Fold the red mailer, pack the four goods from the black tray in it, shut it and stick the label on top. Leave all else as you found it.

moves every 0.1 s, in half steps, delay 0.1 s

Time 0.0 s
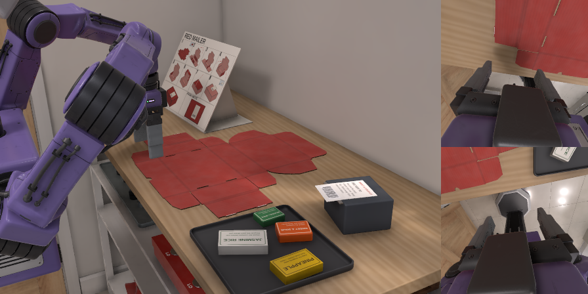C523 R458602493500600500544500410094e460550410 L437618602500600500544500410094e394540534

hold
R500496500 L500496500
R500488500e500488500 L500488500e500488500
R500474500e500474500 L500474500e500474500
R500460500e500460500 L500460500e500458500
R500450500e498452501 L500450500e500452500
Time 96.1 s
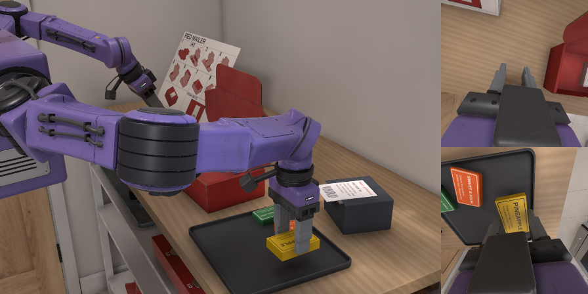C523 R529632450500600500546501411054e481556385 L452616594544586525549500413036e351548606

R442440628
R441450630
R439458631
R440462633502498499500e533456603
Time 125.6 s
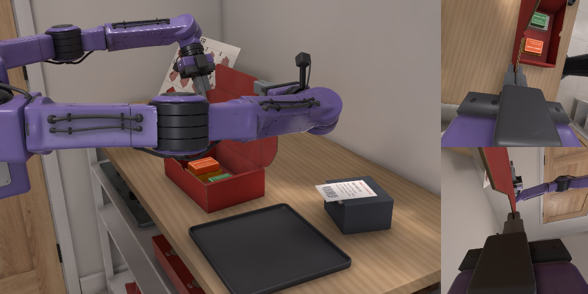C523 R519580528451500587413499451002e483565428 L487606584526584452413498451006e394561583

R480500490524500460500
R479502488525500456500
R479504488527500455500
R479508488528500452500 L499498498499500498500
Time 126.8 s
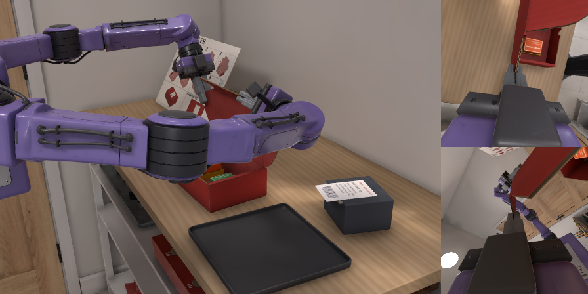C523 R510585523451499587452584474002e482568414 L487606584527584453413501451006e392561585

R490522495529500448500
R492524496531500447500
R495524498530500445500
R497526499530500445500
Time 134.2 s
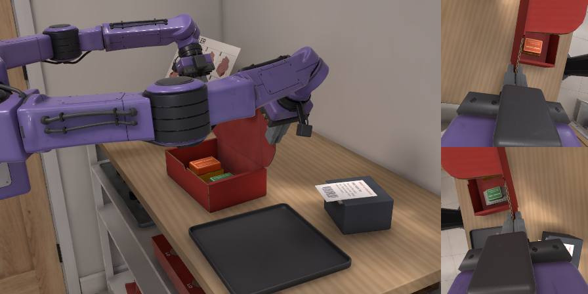C523 R526607512477584549590500543006e483558423 L487606583527584453413500451006e392561585

R492500496501516497500 L492498496501484497500
R483500493503532497500 L484500491502466495500e428500548
R473500490506544494500 L475500483502454493500e408500557
R469502490506546494500 L474500479502452493500
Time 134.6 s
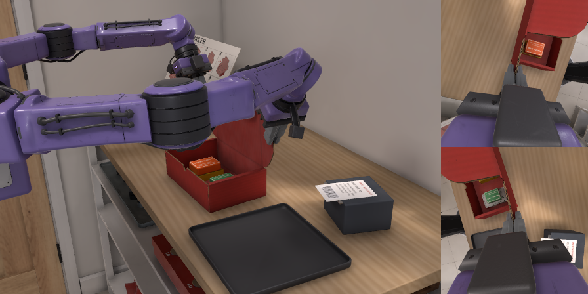C523 R525607512485584553595498531006e483557418 L486606583535584458420503440006e386561589

R472502493506546494500 L478500480501452491500
R473502495507544496500 L482502479501454491500
R472502499507544496500e487482456 L483502476499454492500
R473504501508544497500e489482468 L485502474499454492500
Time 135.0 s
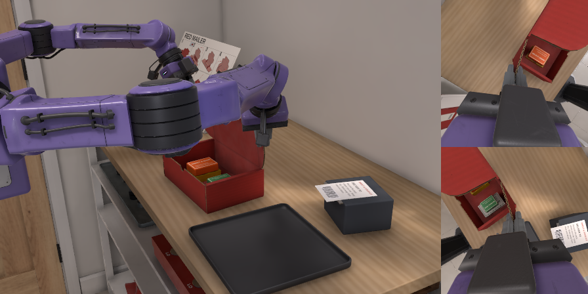C523 R520607510504582558600493503006e481554404 L481607580550582472442507419006e371559596

R472504503508546497500e491480480 L486504473499452490500
R473504503509546495500e493482486 L488504472499452490500
R474506505509546495500 L489504474499454490500e484490503
R477506506509544497500 L492506475499454490500
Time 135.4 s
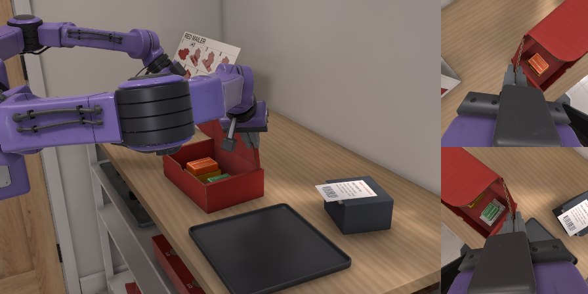C523 R515608510523578558596491473006e479550399 L478607575561578488470509405006e363556598

R477506506509544497500 L493506475499454490500
R477506508509546497500 L495506474497452491500
R480506509509546497500 L497506473497452491500
R480506511509546497500e509504533 L500506475496452489500
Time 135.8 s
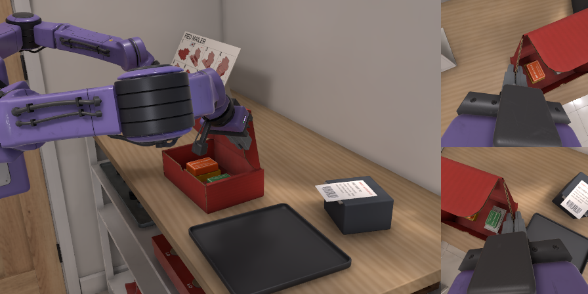C523 R510609511541574554584492447006e479548400 L477608571567574506499508400006e363555598

R483508512511546496500 L500508477496454489500
R483508512512546498500 L500508477496454489500
R484506516512546498500 L503508478496452489500
R486506515512544498500 L506508479496452489500
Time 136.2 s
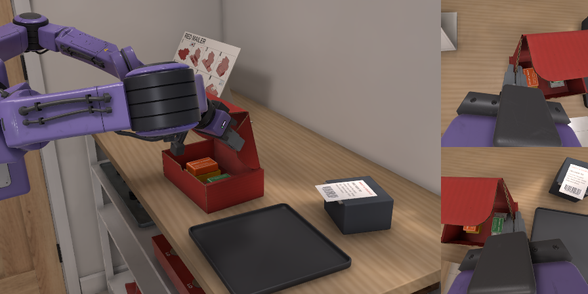C523 R507610512556569546566496425006e480548406 L476609566568570523529504404006e368555597

R487506517512544498500 L507508478494452489500e562508477
R490508514514542497500 L506508481495456487500e557514476
R488514508513530489500 L499514484500470483500
R487520498514516480500 L492520488509486478500
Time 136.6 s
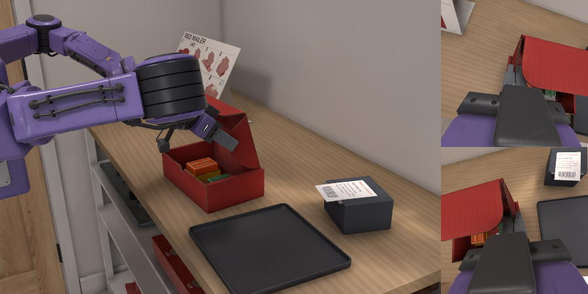C523 R504611515567565535544503410006e482548417 L477610562564565540555497416006e378556593

R487526492516504471500 L486528490516496471500
R487528492517502469500e506544511 L484530491519500468500
R487532492518500466500 L487534492521500468500
R489532493518500466500 L487536494521500469500
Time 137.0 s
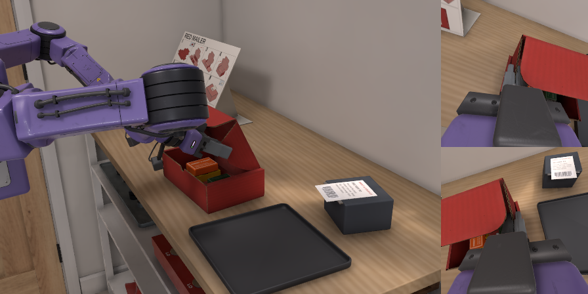C523 R500615514579549538541505409006e483553420 L474614560574548547557494418006e379561592

R491532492516498467500 L490534495519500470500
R492528494513498470500 L490532497519502475500
R495518498508498480500 L495522498513502483500
R497508499
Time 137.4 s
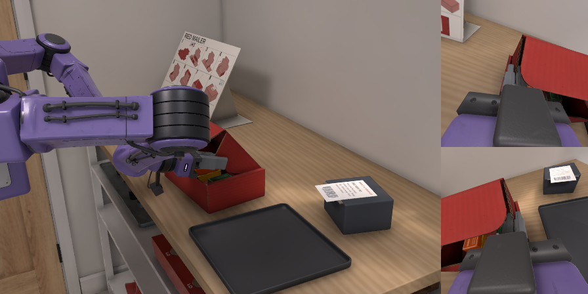C523 R498621512586528543543506410006e483562423 L472620559581528551555493417006e380569591

R500500500501500497500
L501504504503500501500
hold
hold
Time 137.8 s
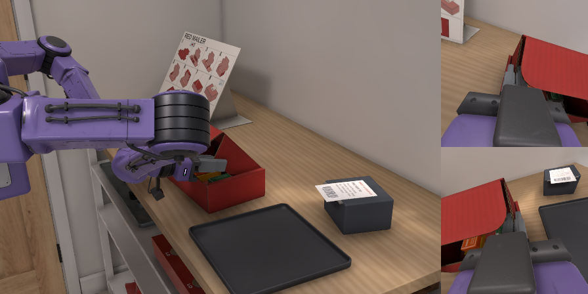C523 R498621512586526543543506410006e483564424 L471620559582526551554493416006e380571591

hold
L503504501
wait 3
L500500500500500500500
hold
R500498500
hold
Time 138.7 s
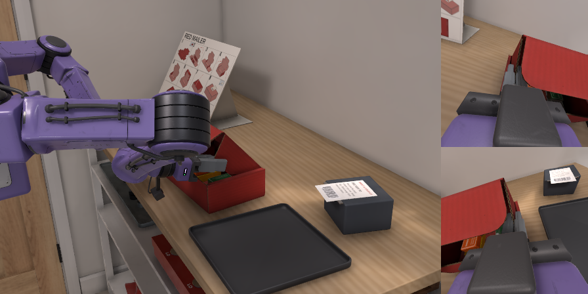C523 R498621512586526543543506410006e483564424 L471620558582526551554492416006e380571591

L500500500500500500500
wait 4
L500500500500500500516
hold
hold
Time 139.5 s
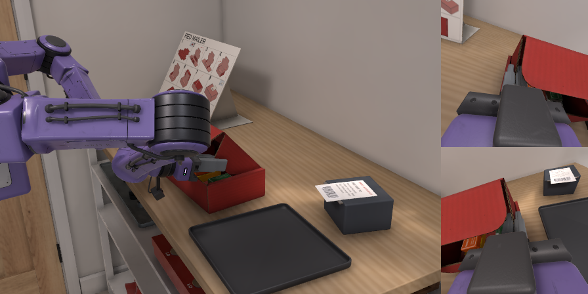C523 R498621512586526543543506410006e483564424 L471620558582526551554492416017e380571591

hold
L487496492504498501500
L465492478505496502500
L439488483
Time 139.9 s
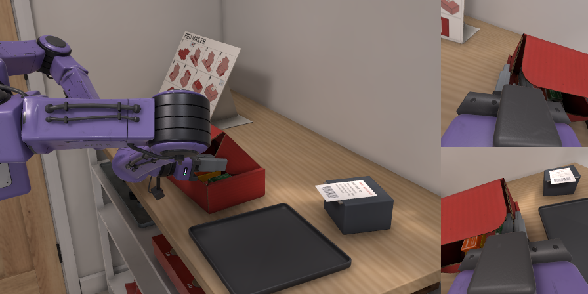C523 R498621512586526543543506410006e483563424 L470620558582526551555493416022e380571591

L420482513500496500500
R498500501 L429474539499502511494
L461460545500510532500
L496446537499518553492
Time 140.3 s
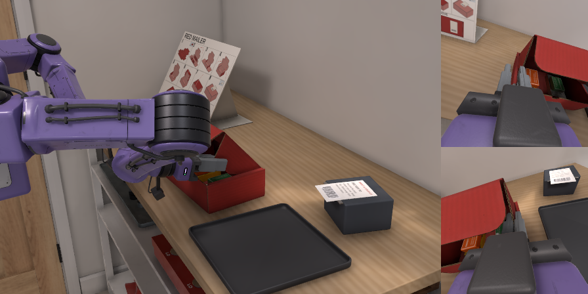C523 R498621512586526543543506410006e483564424 L458616560581529552555496416016e372570595

L518434528499522564500
L526428521497526566496
L527426518496526567500e488416489
L537438509496528567495e518434483
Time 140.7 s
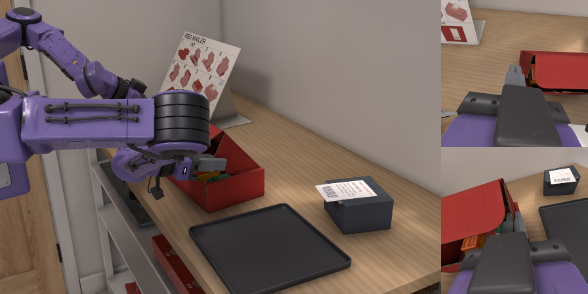C523 R498621512586526543543506410006e483564424 L460605565570559541540515410001e363552598

L557460493493532566500
L580486475488538563500
L600506459485540560500
L608518450483542556500e639506429
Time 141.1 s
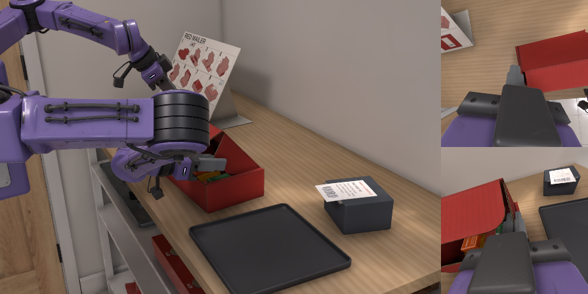C523 R498621512586526543543506410006e483564424 L472598564547585525513521403000e371541593

L608522450485540554500e645528412
L596522454485538549500e635540401
L574518464488530540500
L554516473491524530500
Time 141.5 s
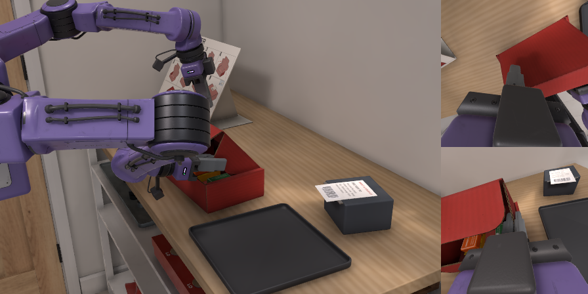C523 R498621512586526543543506410006e483564424 L491601555520598507483511402000e397544578

L544512481494520525500
L538514481493518523500
L516528473494514519500
L491548467498508511500
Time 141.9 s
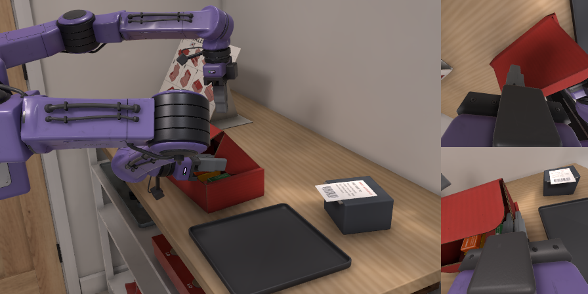C523 R498621512586526543543506410006e483564424 L499603550504600500469502405000e412550559

L473552471
L468542479
L477524489500500500500
hold
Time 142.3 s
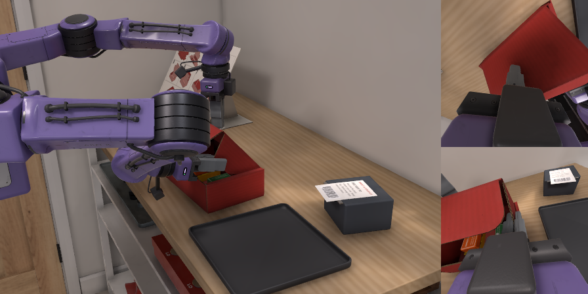C523 R498621512586526543543506410006e483564424 L494611545501600500467500406000e412553559

hold
L499504498
hold
R503498501500500500516
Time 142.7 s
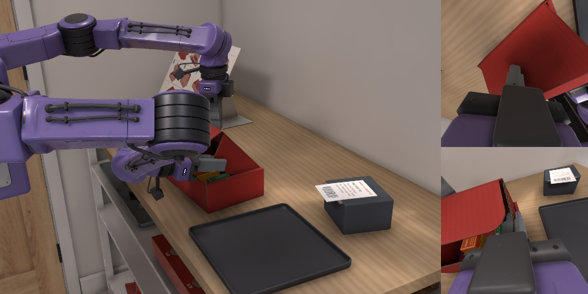C523 R498621512586526543543506410006e483564424 L494612545500600500467500406000e411552560

hold
hold
hold
R497500497
R476494487500498500500
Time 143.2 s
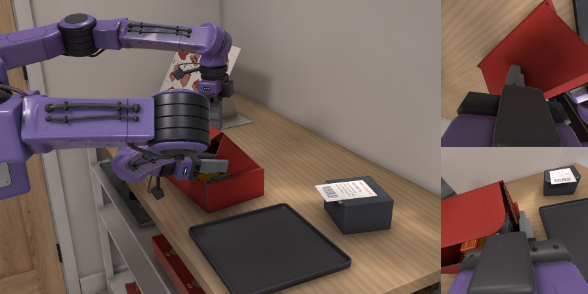C523 R498621512586526543543506410022e483563424 L494612545500600500467500406000e411552560

R455488469
R462482439500498500500
R486480416498498501494
R508474423491496511500
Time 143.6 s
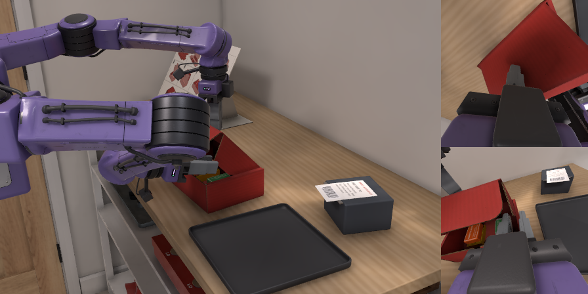C523 R492619505586526545545506411020e483564420 L494612545500600500467500406000e411552560

R512470449481496525493
R511460475474494536500
R505456490471494539500
R499454496472492541500 L496506499
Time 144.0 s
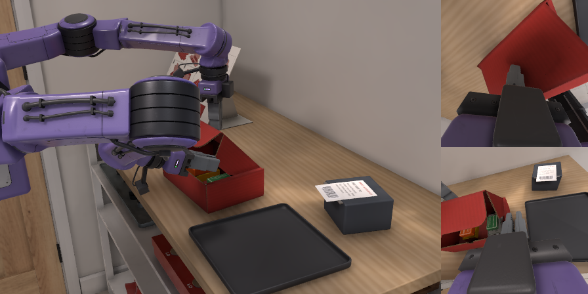C523 R494613496579544543547503412008e481553405 L494612545500600500467500406000e411552560

R494456500470492542497 L492510496
R474466515473494543500 L490512495e494508513
R446478533473496543500 L490512495
R418494551474498541500 L490512497
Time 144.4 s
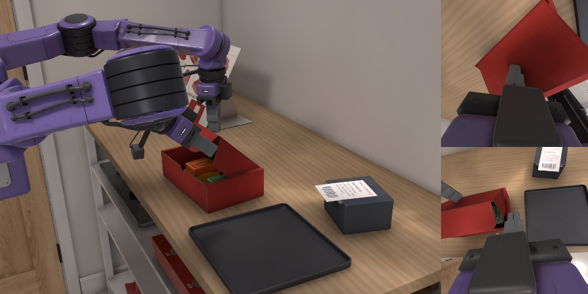C523 R491605497562570537550501414001e477541399 L493613544500600500467500406000e411553561

R403506563475500538500e505454606 L490512497
R398518567478500535500e502470616 L490512497
R403530569481500532500e500488616 L490510497
R424554568488500521500e498506613 L493508498
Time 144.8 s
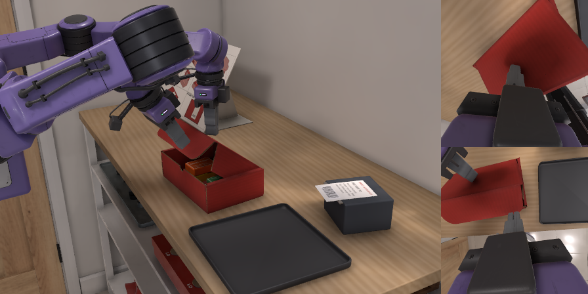C523 R474607508543587525551500414001e477533417 L491615543500600500467500406000e410553563

R449574566e500526604
R480572551499500504500 L497504499
R507552532 L497506499
R523534518
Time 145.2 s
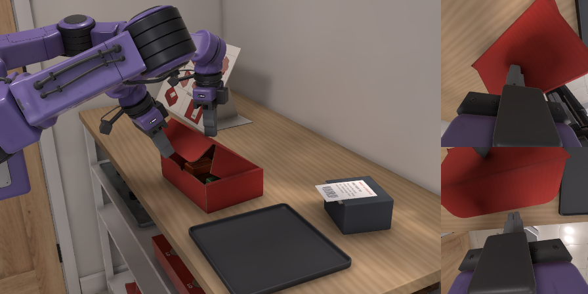C523 R466618520537591521551500414001e477535436 L490615543500600500467500406000e409553564

R525524512 L497506499
R528520514 L497508499
R529516516 L495510498
R529512516 L495510498
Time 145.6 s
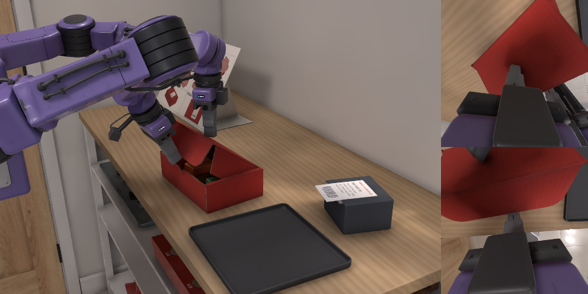C523 R470623522536591521551500414001e477539438 L490616542501600500467500406000e409553564

R526508514e505518502 L494512496
R520502510e504510499 L492518494
Re502506499 L489522493
L487526492
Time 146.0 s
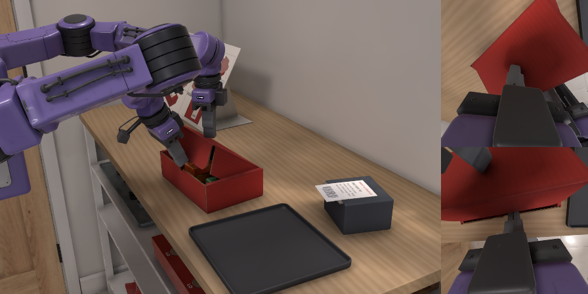C523 R474625524535591521551500414001e478542439 L490617542501600500467500406000e409553565

L490522495
L492520496
L492518496
L495514498
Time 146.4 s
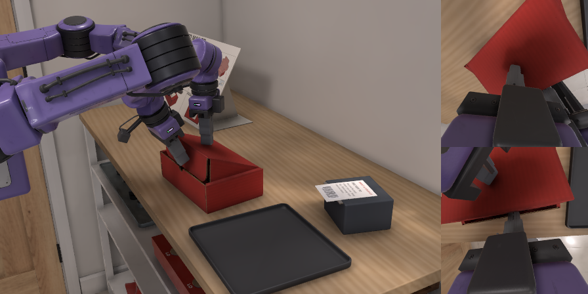C523 R474624524536591522551500414001e478542439 L488621541501600500467500406000e408555566

hold
hold
hold
R480480473
R461458442
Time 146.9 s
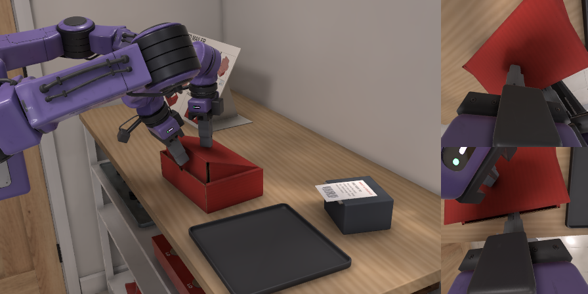C523 R474624524536591522551500414001e478542439 L487622541501600500467500406000e408555566

R470438413e499456418 L497510499
R500432403500500500506e498464391 L495518498
R534434402e498482372 L494524496
R557440408498500501510e492496372 L495526498
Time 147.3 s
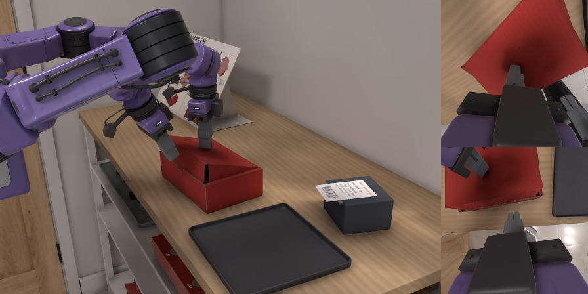C523 R469615512537590522551501414003e478535426 L487623541500600500467500406000e408556567

R583454421e491514381 L497524497
R602466433498502501509e489526394 L497522499
R613474442e488532411 L497520499
R617476445499500498510 L500518500
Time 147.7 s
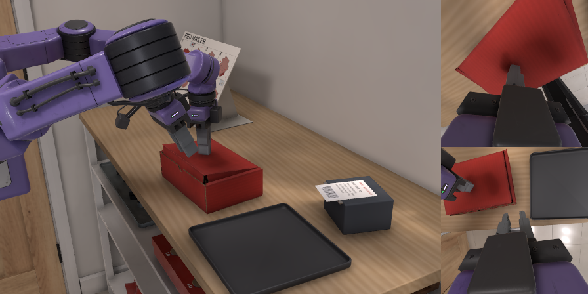C523 R483606497536591522551501414022e476536404 L486627540500600500467500406000e408557567

R617476447499500498500 L500518500
R610478450 L500516500
R575484466 L500514500
R535494486 L500510500
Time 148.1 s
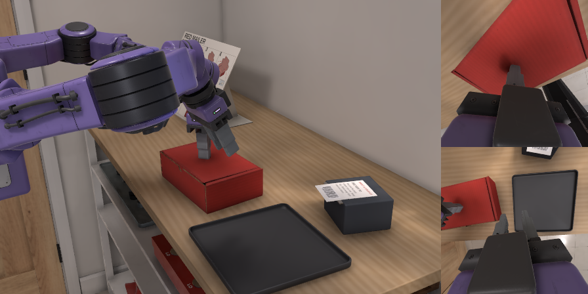C523 R504601487536590522551500414032e474541392 L486630540500600500467500406000e408559567

hold
R501500502
L500504500
hold
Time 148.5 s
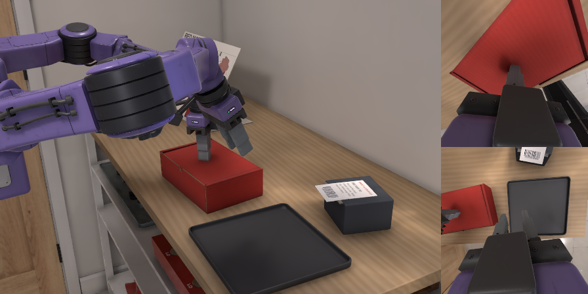C523 R508600485537590522551500414032e473542391 L486631540501600500467500406000e408559567

hold
hold
hold
R501502502
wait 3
R520510502490482484500
R541520503481462469500e507512508
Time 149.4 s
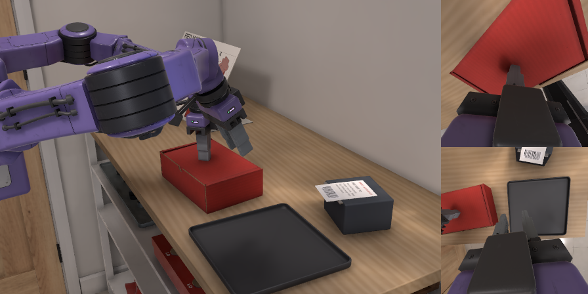C523 R508601485537590522551500414032e473542391 L486631540501600500467500406000e408559567

R554526503471450457500e511518513
R558526503468448456500
R556526504464450455500
R556526504462452456500
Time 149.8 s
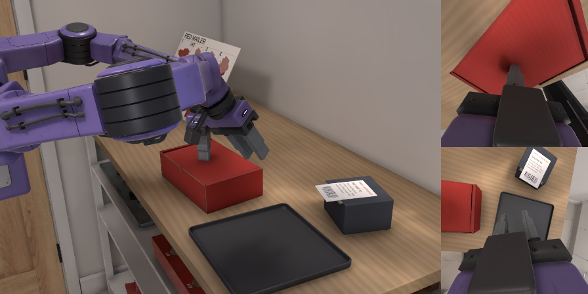C523 R518605485553583520571471436032e475544393 L486631540501600500467500406000e408559567

R554524503459454455500
R554524503457456455500
R554524503453456457500e512514523
R556526504452460457500
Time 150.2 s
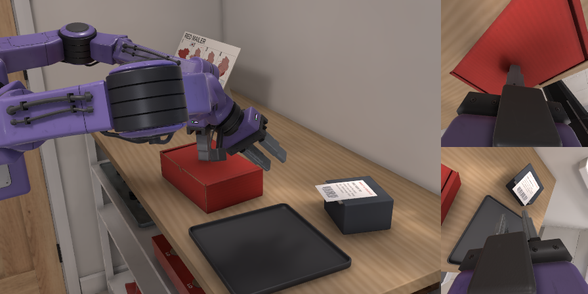C523 R528610486569571517572438469032e477545397 L486631540501600500467500406000e408559567

R558526503452464459500
R559528505455470462500
R557532506469480477500
R551532508485490488500
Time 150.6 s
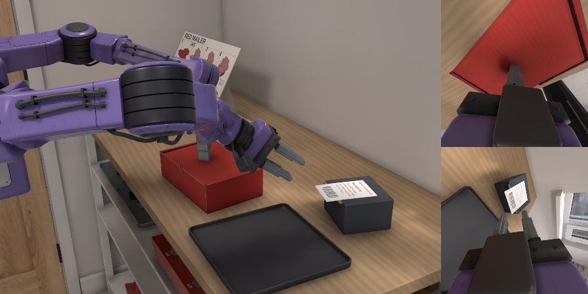C523 R538615487581557515557418505032e479547403 L486631540500600500467500406000e408559567

R534522505
R516510503
R504502501
hold
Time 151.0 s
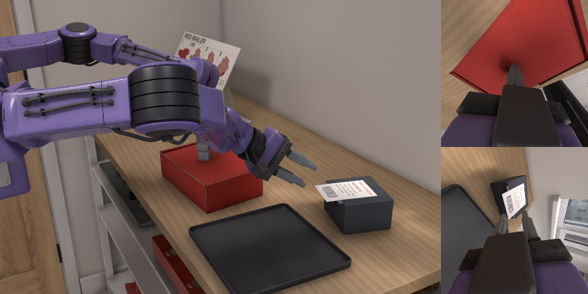C523 R544618488582556515555417510032e481549407 L486631540501600500467500406000e408559567

hold
R507520502501502491500
R511538502503502484497
R516552503505502477500
R521548506504500475500
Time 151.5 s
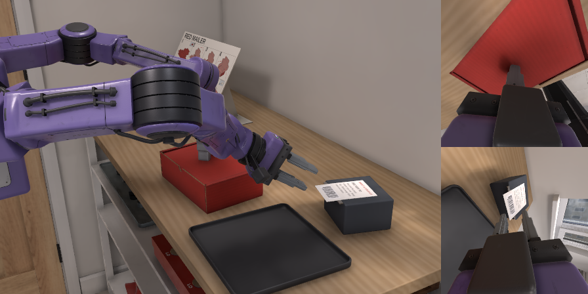C523 R545621488584552514551415509032e481551409 L486631540501600500467500406000e408559567

R528540507504500482500e507544527
R536528507502500489500
R538516506
R532506506
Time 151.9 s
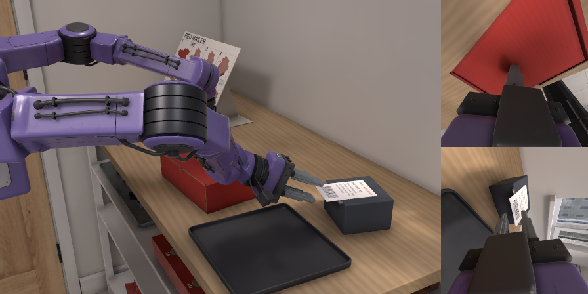C523 R550629489590541515541409506029e483558414 L486631540501600500467500406000e408559567

R518502504
hold
R502500499
R500500500500500500471
